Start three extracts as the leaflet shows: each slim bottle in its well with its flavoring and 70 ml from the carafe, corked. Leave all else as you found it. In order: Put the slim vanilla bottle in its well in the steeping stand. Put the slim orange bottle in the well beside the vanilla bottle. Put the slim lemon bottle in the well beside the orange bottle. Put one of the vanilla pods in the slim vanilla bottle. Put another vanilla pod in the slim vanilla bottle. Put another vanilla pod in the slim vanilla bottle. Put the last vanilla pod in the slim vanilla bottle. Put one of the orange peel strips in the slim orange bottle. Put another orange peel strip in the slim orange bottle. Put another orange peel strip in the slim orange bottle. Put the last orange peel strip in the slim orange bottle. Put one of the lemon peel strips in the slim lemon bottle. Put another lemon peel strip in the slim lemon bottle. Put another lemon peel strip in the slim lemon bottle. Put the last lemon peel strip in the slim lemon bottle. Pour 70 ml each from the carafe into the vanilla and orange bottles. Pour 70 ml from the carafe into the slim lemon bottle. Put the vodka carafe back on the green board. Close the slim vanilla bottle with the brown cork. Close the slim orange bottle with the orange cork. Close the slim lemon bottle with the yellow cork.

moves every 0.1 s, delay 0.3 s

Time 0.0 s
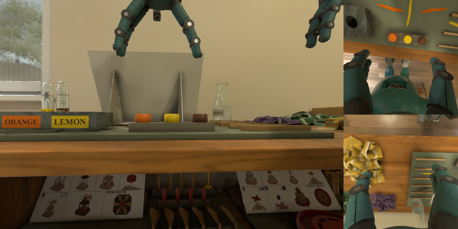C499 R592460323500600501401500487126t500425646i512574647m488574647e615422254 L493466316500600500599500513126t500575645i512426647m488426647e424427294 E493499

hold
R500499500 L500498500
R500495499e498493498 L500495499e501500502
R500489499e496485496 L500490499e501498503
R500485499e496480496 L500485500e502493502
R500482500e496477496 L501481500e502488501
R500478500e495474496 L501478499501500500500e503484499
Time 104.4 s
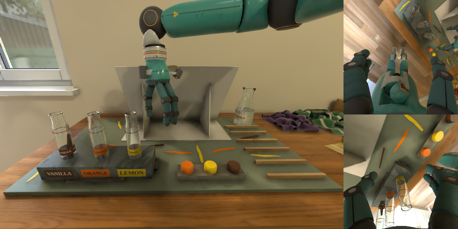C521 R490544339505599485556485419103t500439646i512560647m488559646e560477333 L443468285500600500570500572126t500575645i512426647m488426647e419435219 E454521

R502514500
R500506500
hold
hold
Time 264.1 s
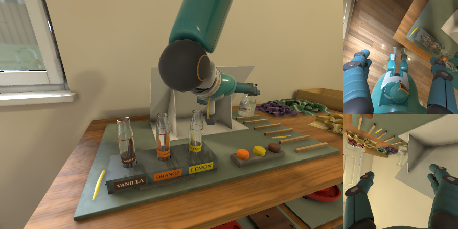C521 R543521347560536571420532551126t500429646i512572647m488572647e544436328 L443464288500600500570500571126t500575645i512426647m488426647e419431222 E454521

R529509509487492496500e567513493
R528510508487492496500e565515487
R526510508487491497500e561512482
R525510507487490498500e555512476
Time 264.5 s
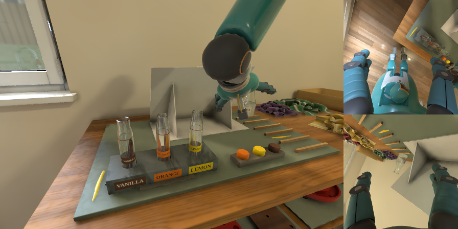C521 R558526351555548568418546534126t500425646i512574647m488574646e574441328 L443464288500600500570500571126t500575645i512426647m488426647e419431222 E454521

R523512504486490497500e552515474
R521510504487490498500e550516470
R520509503488490499500e542514469
R520509502488490498500e533508472
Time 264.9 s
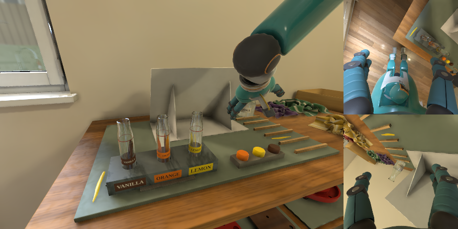C521 R570533357549560563417555512126t500425645i512574647m488574646e600449321 L445467290500600500569500572126t500575645i512426647m488426647e421434224 E454521

R519509501488489498500e526504474
R518510501487489498500e522502475
R516509501488489499500e518499478
R516509500488489499500e513496482
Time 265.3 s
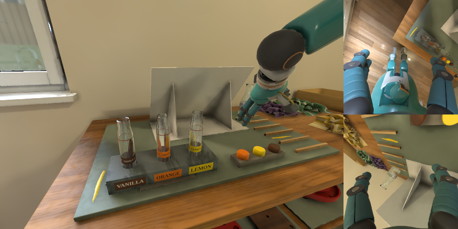C521 R579537357541571557418557489126t500425645i512574647m488574646e615452309 L445466289500600500570500572126t500575645i512426647m488426647e421433223 E454521

R515508500488489500500e509493484
R514510499488489500500
R512508499488489500500
R512506500489488500500
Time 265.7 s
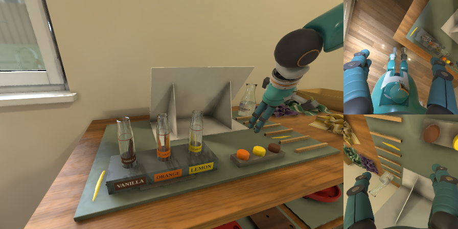C521 R587542357532582547423552462126t500425645i512574647m488574646e621451300 L445466290500600500569500572126t500575645i512426647m488426647e421433223 E454521

R513507498489488500500
R512507498489488501500
R511507499489488501500
R510507499489488501500
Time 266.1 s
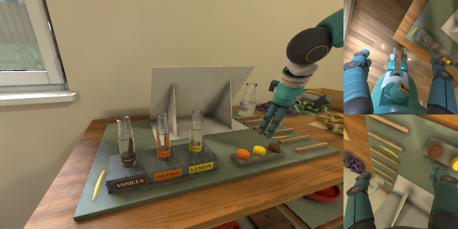C521 R591543354526589538430545444126t500425645i512574647m488574646e622448292 L443464288500600500570500571126t500575645i512426647m488426647e419431222 E454521

R510506499489488502500e502501498
R510505499490488502500
R510505499490487502500
R510506498490487502500
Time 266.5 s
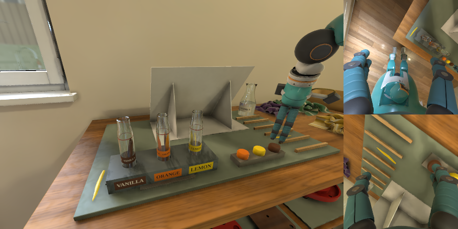C521 R595547353518595526441532426126t500425645i512574647m488574646e622447291 L443464288500600500570500571126t500575645i512426647m488426647e419431222 E454521

R509505499490487503500
R508505499490487503500
R508504499490487504500
R508504499491487504500
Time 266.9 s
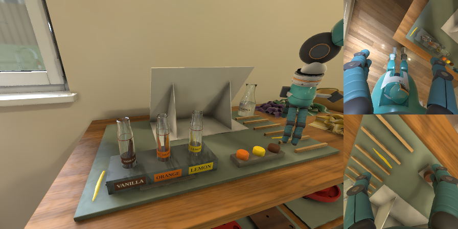C521 R600551354510599514456517412126t500425645i512574647m488574646e624449295 L445466290500600500569500572126t500575645i512426647m488426647e421433224 E454521

R508504500492488504500
R506504500493490503500
R504503500495493502500
R503503500497496501500
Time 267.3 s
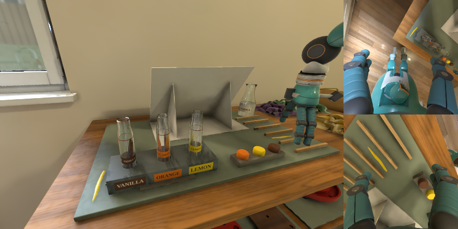C521 R603553354502600500473501404126t500425645i512574647m488574646e622450298 L445466290500600500569500572126t500575645i512426647m488426647e421433223 E454521

hold
hold
hold
R501503498
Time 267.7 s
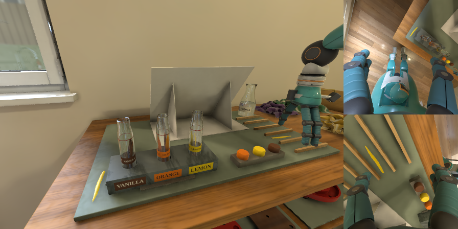C521 R605554353499600494482493402126t500425645i512574647m488574646e621450300 L445466290500600500569500572126t500575645i512426647m488426647e421433223 E454521

R502507496
R504512495
R504516495499499501500e493497508
R503518496e489496513
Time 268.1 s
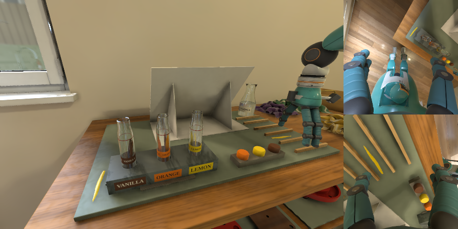C521 R605556353499600494482494402126t500425645i512574647m488574646e621450300 L445466290500600500569500572126t500575645i512426647m488426647e421433223 E454521

R501517498500500500500e489498514
R500512500e492499510
R500508500e494500507
hold
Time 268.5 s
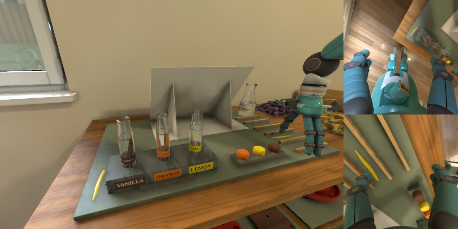C521 R605561348498600493482493402126t500425645i512574647m488574646e615448302 L443464288500600500570500571126t500575645i512426647m488426647e419431222 E454521

hold
hold
hold
hold
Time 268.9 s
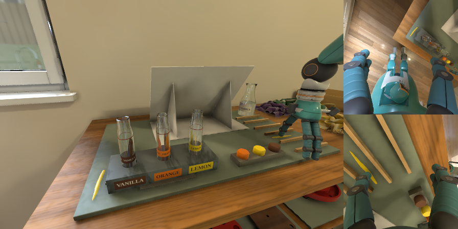C521 R605562348498600493482493402126t500425645i512574647m488574646e614448304 L443464288500600500570500571126t500575645i512426647m488426647e419431222 E454521

R500501500
hold
R500501500
R500502499
hold
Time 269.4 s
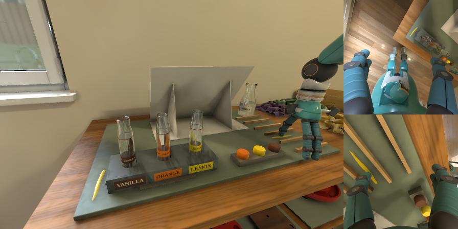C521 R605563348498600493482493402126t500425645i512574647m488574646e614448304 L443464288500600500570500571126t500575645i512426647m488426647e419431222 E454521

R500501500
R500501501
R500502500
R497502499
